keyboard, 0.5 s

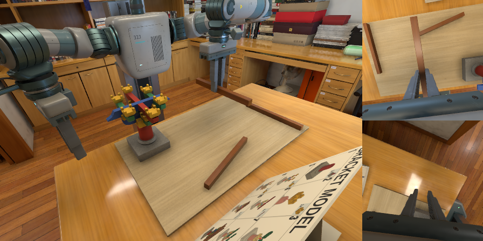R -296 304 338, 0 100 0, -74 0 67, 30. L 117 281 626, 0 100 0, -82 0 -57, 17. Base. Camera 1223, -4 56 83, 100 7 0

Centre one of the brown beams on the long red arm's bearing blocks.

R> a1 f6 s1 q1 L> a105 r40 s30 x8
